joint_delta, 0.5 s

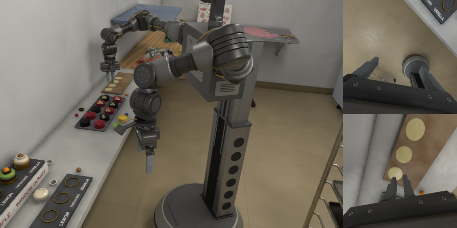R joints 98 70 -117 91 -70 2 11, 446 -561 918, 0 1 -100, -98 -17 -1, 17. L joints -46 132 28 109 -57 19 140, 473 441 1046, 0 0 -100, 0 -100 0, 110. Torso joints 786. Base. Camera 673 1217 1644, -30 -83 -47, -95 31 6

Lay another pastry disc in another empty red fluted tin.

R520581458337506550267500 L497500500500502498501500 T502
